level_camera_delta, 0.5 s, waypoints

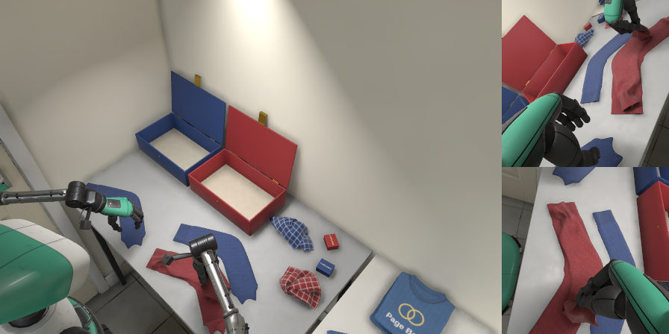R -158 1122 577, 11 92 -38, -27 40 88, 0, tips 14 47 124, 22 50 126, 1 51 126, -13 47 122, -27 49 109. L -423 1081 750, 0 100 1, -96 0 -28, 40, tips 15 -20 124, 21 -75 126, 4 -75 125, -12 -75 122, -28 -77 109. Base. Camera 1205, -1 73 69, 100 1 0

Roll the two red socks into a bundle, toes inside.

R494514523492500497500t506533483i496480490m503489494r500500500l500500500 L500500500500500500499t500500500m500500500r500500500l500500500
